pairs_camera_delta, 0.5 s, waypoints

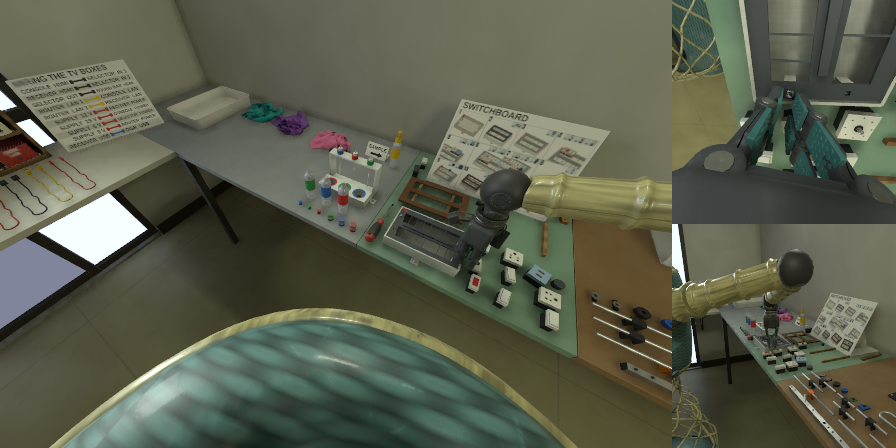R 365 95 622, 8 71 70, 75 -51 43, 15. Base. Camera 601, 0 -63 -77

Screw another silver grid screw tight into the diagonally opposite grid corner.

position x=+0 y=+1 z=+0 rotation rx=+0.0 ry=+0.1 rz=-0.5 grip=-13
